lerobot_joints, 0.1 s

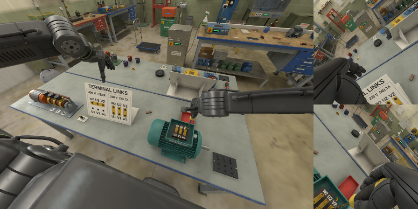R joints 112 29 -116 127 58 -68 97, 451 -41 399, -1 -3 -100, 98 18 -1, 21, tips 13 21 104, 17 53 105, 3 56 104, -10 49 102, -23 52 92. L joints 7 109 4 124 84 -64 53, 443 369 528, 0 0 -100, -98 -21 0, 81, tips 13 10 103, 18 -89 104, 3 -90 105, -11 -90 102, -24 -88 86. Torso joints 936. Base. Camera 126 25 802, 61 21 -77, 33 -94 0
{"right_j1.pos": 112.0, "right_j2.pos": 28.8, "right_j3.pos": -116.2, "right_j4.pos": 126.5, "right_j5.pos": 57.6, "right_j6.pos": -67.8, "right_j7.pos": 96.9, "right_grip.pos": 26, "right_thumb_x.pos": 13.1, "right_thumb_y.pos": 20.6, "right_thumb_z.pos": 104.1, "right_index_x.pos": 17.3, "right_index_y.pos": 52.6, "right_index_z.pos": 104.7, "right_middle_x.pos": 3.2, "right_middle_y.pos": 55.7, "right_middle_z.pos": 104.1, "right_ring_x.pos": -10.3, "right_ring_y.pos": 49.4, "right_ring_z.pos": 102.1, "right_little_x.pos": -22.8, "right_little_y.pos": 51.9, "right_little_z.pos": 91.8, "left_j1.pos": 7.3, "left_j2.pos": 109.3, "left_j3.pos": 4.1, "left_j4.pos": 124.3, "left_j5.pos": 83.6, "left_j6.pos": -63.8, "left_j7.pos": 52.7, "left_grip.pos": 100, "left_thumb_x.pos": 12.6, "left_thumb_y.pos": 10.4, "left_thumb_z.pos": 103.3, "left_index_x.pos": 17.7, "left_index_y.pos": -89.0, "left_index_z.pos": 104.3, "left_middle_x.pos": 3.4, "left_middle_y.pos": -89.5, "left_middle_z.pos": 105.3, "left_ring_x.pos": -10.5, "left_ring_y.pos": -90.1, "left_ring_z.pos": 102.1, "left_little_x.pos": -23.7, "left_little_y.pos": -87.9, "left_little_z.pos": 85.7, "t1.pos": 935.5, "forward.pos": 0.0, "left.pos": 0.0, "turn_left.pos": 0.0}

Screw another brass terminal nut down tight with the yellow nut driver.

{"right_j1.pos": 118.6, "right_j2.pos": 13.9, "right_j3.pos": -121.6, "right_j4.pos": 119.6, "right_j5.pos": 72.5, "right_j6.pos": -78.7, "right_j7.pos": 127.7, "right_grip.pos": 8, "right_thumb_x.pos": 14.4, "right_thumb_y.pos": 47.9, "right_thumb_z.pos": 94.0, "right_index_x.pos": 16.6, "right_index_y.pos": 40.3, "right_index_z.pos": 100.2, "right_middle_x.pos": 3.7, "right_middle_y.pos": 42.2, "right_middle_z.pos": 97.8, "right_ring_x.pos": -10.1, "right_ring_y.pos": 47.8, "right_ring_z.pos": 101.6, "right_little_x.pos": -22.8, "right_little_y.pos": 52.8, "right_little_z.pos": 91.8, "left_j1.pos": 7.4, "left_j2.pos": 109.2, "left_j3.pos": 4.0, "left_j4.pos": 124.4, "left_j5.pos": 83.6, "left_j6.pos": -63.8, "left_j7.pos": 52.7, "left_grip.pos": 100, "left_thumb_x.pos": 12.6, "left_thumb_y.pos": 10.4, "left_thumb_z.pos": 103.3, "left_index_x.pos": 17.7, "left_index_y.pos": -89.0, "left_index_z.pos": 104.3, "left_middle_x.pos": 3.4, "left_middle_y.pos": -89.5, "left_middle_z.pos": 105.2, "left_ring_x.pos": -10.6, "left_ring_y.pos": -90.1, "left_ring_z.pos": 102.1, "left_little_x.pos": -23.7, "left_little_y.pos": -87.9, "left_little_z.pos": 85.7, "t1.pos": 935.9, "forward.pos": -0.1, "left.pos": 0.0, "turn_left.pos": 0.0}
